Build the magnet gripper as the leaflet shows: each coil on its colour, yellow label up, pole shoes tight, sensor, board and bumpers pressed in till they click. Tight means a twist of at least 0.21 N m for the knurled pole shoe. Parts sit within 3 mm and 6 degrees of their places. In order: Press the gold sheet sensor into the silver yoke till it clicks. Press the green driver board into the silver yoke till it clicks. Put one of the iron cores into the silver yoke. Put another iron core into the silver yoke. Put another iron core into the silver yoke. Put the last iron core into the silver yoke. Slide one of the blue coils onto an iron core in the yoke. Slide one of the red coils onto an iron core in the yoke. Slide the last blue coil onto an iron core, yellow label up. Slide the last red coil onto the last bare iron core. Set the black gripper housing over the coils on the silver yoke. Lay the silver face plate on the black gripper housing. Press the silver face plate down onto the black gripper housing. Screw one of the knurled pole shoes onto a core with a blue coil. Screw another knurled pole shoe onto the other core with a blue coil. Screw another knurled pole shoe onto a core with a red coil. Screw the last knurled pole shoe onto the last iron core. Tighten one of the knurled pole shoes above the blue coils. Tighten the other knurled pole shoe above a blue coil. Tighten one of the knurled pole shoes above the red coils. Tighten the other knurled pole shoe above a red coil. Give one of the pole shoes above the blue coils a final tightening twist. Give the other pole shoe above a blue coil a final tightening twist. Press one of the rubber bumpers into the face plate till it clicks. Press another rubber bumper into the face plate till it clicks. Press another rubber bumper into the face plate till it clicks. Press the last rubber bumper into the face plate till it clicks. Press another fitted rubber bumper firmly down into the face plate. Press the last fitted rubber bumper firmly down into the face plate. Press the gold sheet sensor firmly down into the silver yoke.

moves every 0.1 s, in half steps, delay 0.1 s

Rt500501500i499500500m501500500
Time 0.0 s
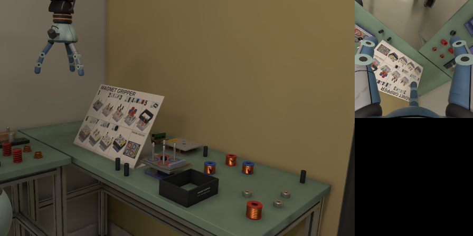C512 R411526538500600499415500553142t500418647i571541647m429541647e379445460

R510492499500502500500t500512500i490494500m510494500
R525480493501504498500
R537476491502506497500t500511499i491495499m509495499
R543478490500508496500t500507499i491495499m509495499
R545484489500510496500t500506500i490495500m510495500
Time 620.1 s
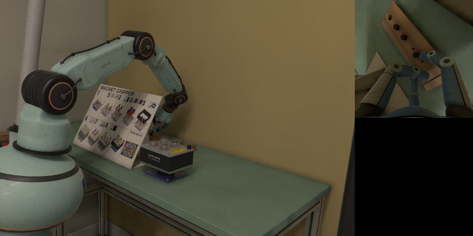C512 R479602654458581541571558459015t500503634i519511647m481511646e466501569

R495484504490464457500t500475512
R496488507487462458500
R493490508484462459500
R490492510482460462500
R489494512479458465500
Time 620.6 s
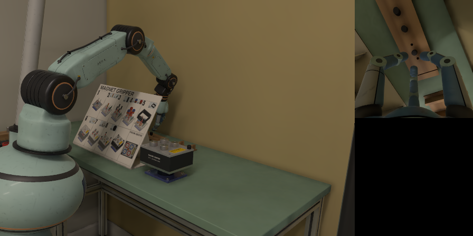C512 R478599655481596519597522487029t500478646i519511647m480511646e456499574

R488498514478460467500
R487500515477460468500
R490500510482472478500
R495500504492488491500
hold
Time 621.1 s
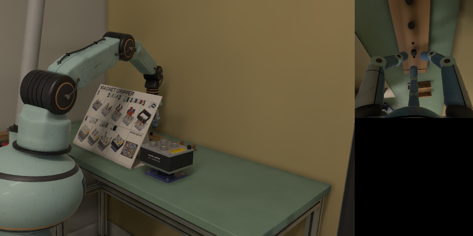C512 R476598657500600500599500513029t500478646i519511647m480511646e449505580

hold
R500512500
R500522500501500503500
R501530498
R501532498
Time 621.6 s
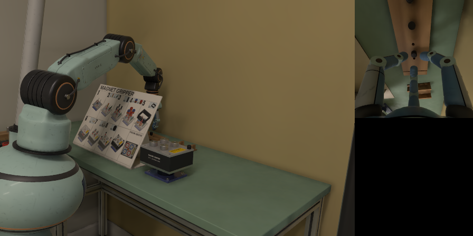C512 R476602657499600500599501514029t500478646i519511647m480511646e449507581

R500528500
R499520502
R500514500
R500510500
hold
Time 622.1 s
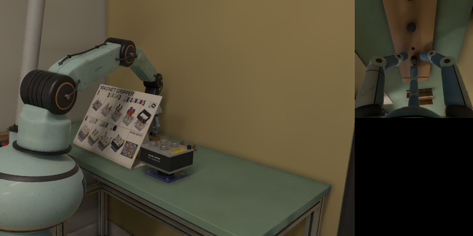C512 R476608657499600500599501514029t500478646i519511647m480511646e450510582

hold
hold
R501498498t500504500i496497500m504498500
hold
Rt500504500i496497500m504498500
Rt500504500i495497500m504497500
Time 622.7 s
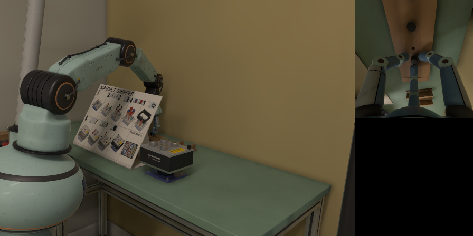C512 R476608657499600500599501514021t500482646i516509647m484510646e450510582

Rt500504500i495498500m504498500
Rt500504500i495498500m504498500
Rt500504500i495497500m504498500
Rt500504500i495497500m504497500
Rt500502499i496497498m504498498
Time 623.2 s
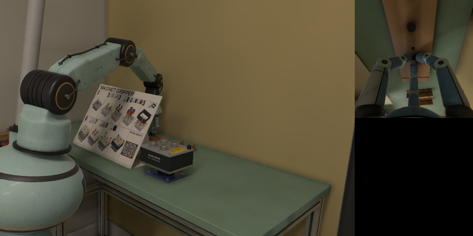C512 R476607657499600500599501514011t500486647i511507648m487507647e450510582

Rt500508495i488493492m511493493
Rt500514492i481489487m518490488
Rt500516491i480489486m519489487
Rt500515492
hold
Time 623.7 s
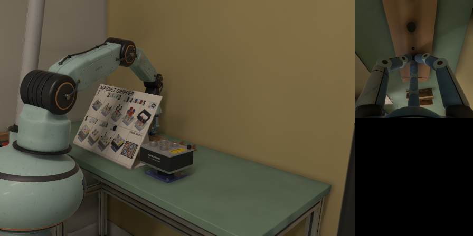C512 R476608657499600500599501514008t500487646i510505646m489506646e450510582

R500496500
R500478500
R500458500
R502436497
R507420492
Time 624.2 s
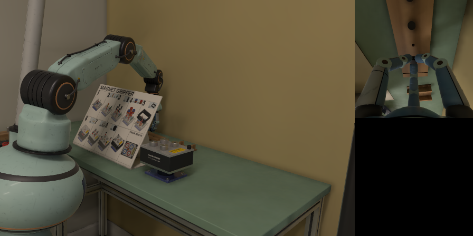C512 R477599657499600500599501514008t500487646i510505646m489506646e449505580

R521410480
R534414464
R551432446
R565454433
R575476425
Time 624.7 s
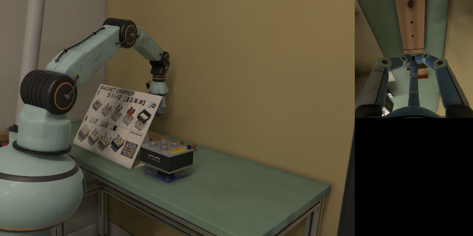C512 R486580647499600501599501514008t500487646i510505646m489506646e451493573

R576490423498500499500
R577498422
R575500421
R573500420
R569500415
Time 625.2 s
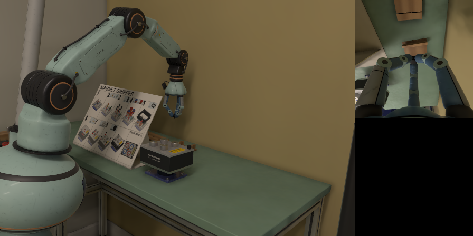C512 R506578626499600500599501514008t500487646i510505646m489506646e460484561

R562500411
R555500407
R543500403
R532500399
R521498394
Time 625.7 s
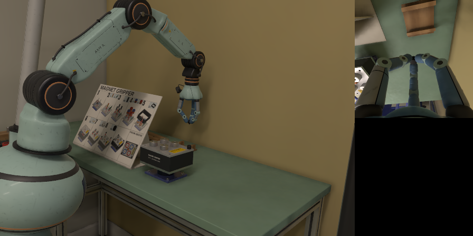C512 R522578598499600501599501514008t500487646i510505646m489506646e466475545

R509498395
R498500393
R488500392
R477500395
R469500397
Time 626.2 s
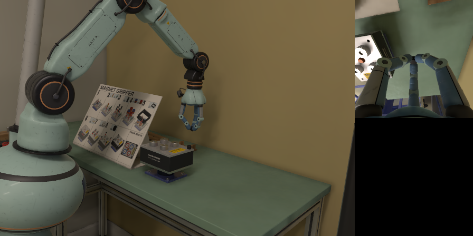C512 R520578568499600501599500514008t500487646i510505646m489506646e462464530

R465500400
R460500399
R459500401
R459500401
R461504402
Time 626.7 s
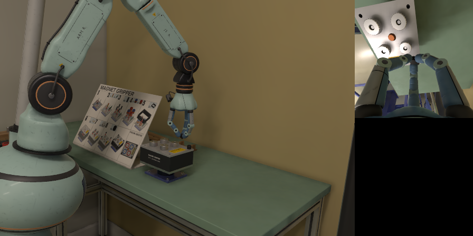C512 R509578541500600501599500514008t500487646i510505646m489506646e452454517

R463508410497500501500
R470516428
R478520449
R489514471
hold
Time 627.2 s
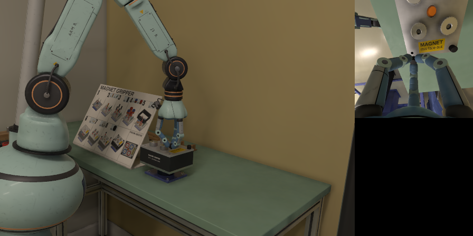C512 R502582523499600501599501514008t500487646i510505646m489506646e448452512

hold
R500500500
hold
R498504503498502499500
R498506508
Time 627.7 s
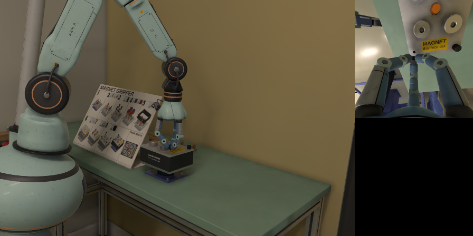C512 R502582523499600500599501513008t500487646i510505646m489506646e448452512

R498508508499500497500
R498508503
R500510500
R500510500
R500510500
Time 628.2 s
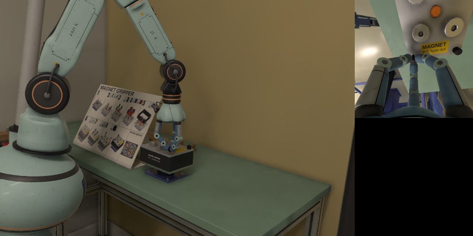C512 R502585524501600499599499513008t500487646i510505646m489506646e450453513

R500510500
R500510500
R500510500
R500510500
R501510498
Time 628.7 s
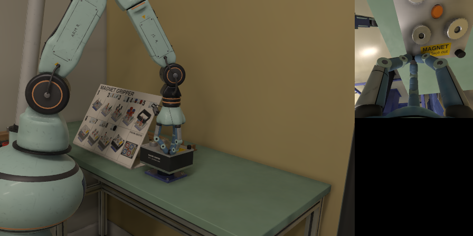C512 R501587525501600499599500513008t500487646i510505646m489506646e452454513

R501510498
R500500500
R501500498
hold
hold
hold
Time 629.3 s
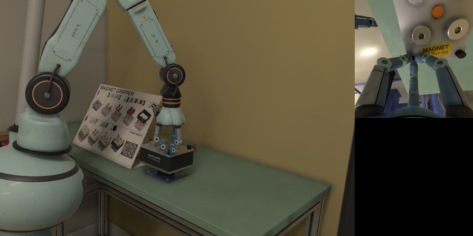C512 R501587525501600500599500513008t500487646i510505646m489506646e452454513

hold
R500500500
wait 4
R501500498t500507497i490495495m509494495
Rt500501500i499500500m501500500
Rt500498500i502501500m498501500
R501500498t500496500i503502500m497502500
Rt500492500i508505500m493504500
Rt500491500i509506500m493504500
Rt500495500m495503500
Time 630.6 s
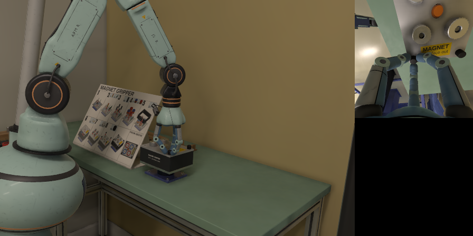C512 R502587524501600500599499513020t500481646i515508646m484509646e452454513

Rt500498500i503502500
hold
R500498500
R500484500
R501462503
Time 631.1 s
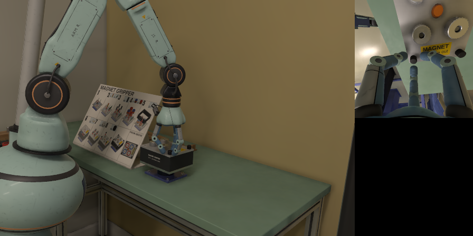C512 R502585524501600499599499513029t500477646i520512646m481511646e451453513

R503442515
R511432538
R520442562
R526462584
R531480596
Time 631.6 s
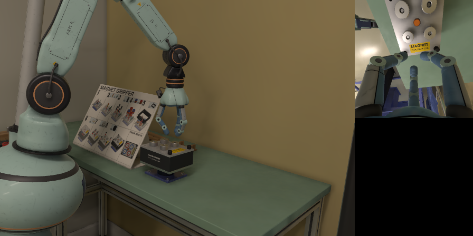C512 R505571537501600499599499513029t500477646i520511646m481511646e444451514

R531492600502500501500
R531498603
R532502601
R530502602
R527500603
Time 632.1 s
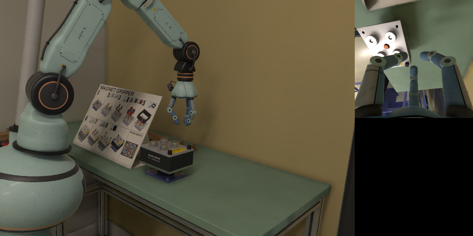C512 R514570565500600499599500513029t500477646i520511646m481511646e454458525

R524500603
R518502602
R511502603
R501500604
R491500605503498502500
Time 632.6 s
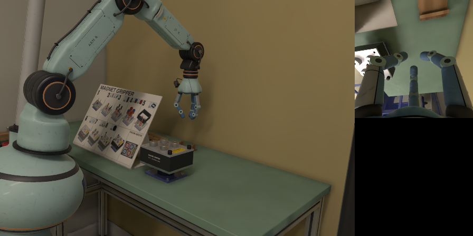C512 R518570590500600499599500513029t500477646i520511646m481511646e461466537

R483500603
R474500598
R464500597
R456502594
R449502591
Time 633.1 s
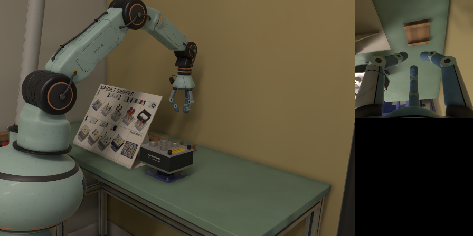C512 R510570621500600499599500514029t500477646i520511646m481511646e461479555

R442500587
R435500583
R430500580
R427500576
R426500573
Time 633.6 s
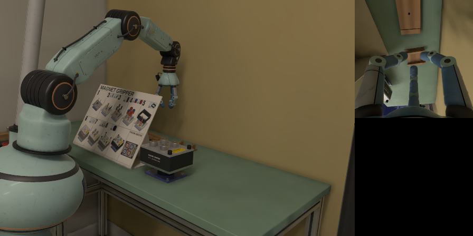C512 R492570643500600499599500514029t500477646i520511646m481511646e454487568

R426502573
R426508573
R426518573
R436536565
R446560555502500501500
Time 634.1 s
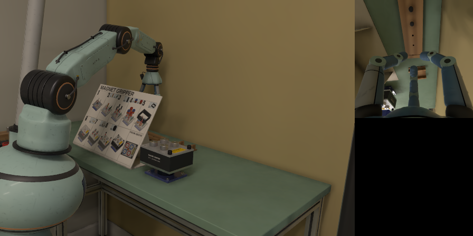C512 R472574663500600499599500514029t500477646i520511646m481511646e445502581

R460580542
R476590526
R490584513
R498572503
R500548500
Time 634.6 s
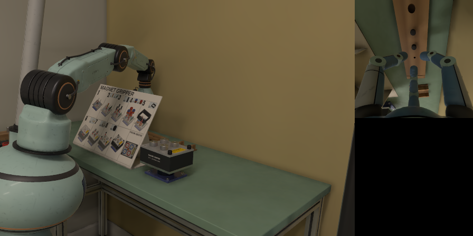C512 R466596669500600500599500514029t500477646i520511646m481511646e442517587

R500520500
hold
hold
R500512500
R500524500
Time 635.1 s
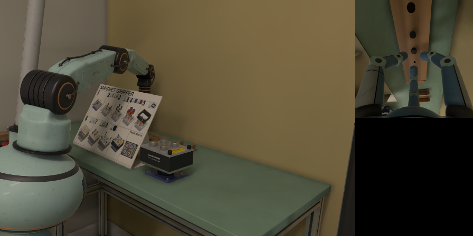C512 R466598669500600500599500514029t500477646i520511646m481511646e443518587

R502536501
R502542501
R500536500
R499524502
R499512502
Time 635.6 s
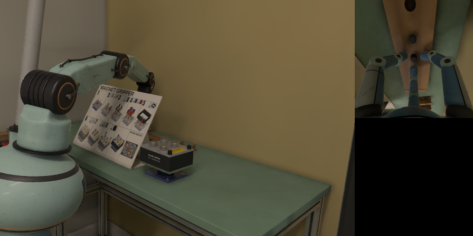C512 R466608669500600500599500514029t500477646i520511646m481511646e443524588

R500504500
hold
hold
Rt500504500i496498500m503498500
hold
Rt500504500i496498500m503498500
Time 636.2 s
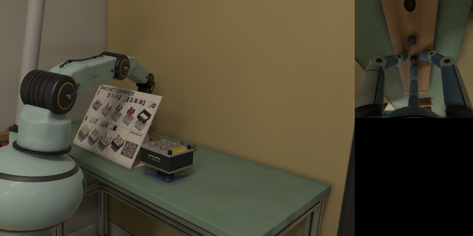C512 R466609669500600500599500514026t500479646i518511647m482510646e443524588

Rt500504500i496497500m504498500
Rt500504500i496497500
Rt500504500i496497500m504498500
Rt500504500i496498500m504498500
Rt500504500i496498500m504498500
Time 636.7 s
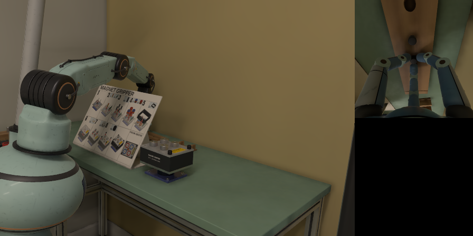C512 R466609669500600500599500514013t500485646i512507647m487508646e443524588

Rt500502500i499500500m504498500
Rt500503498i495497497m504498498
Rt500509495i488493492m511494493
Rt500514493i482489488m517490489
Rt500511495i486492492m513492492
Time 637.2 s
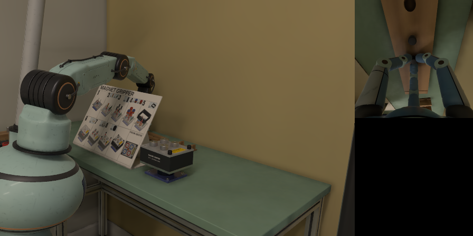C512 R466609669500600500599500514009t500487646i511506646m489506646e443524588

Rt500510495
hold
hold
R500496500
R500492500
R500484500
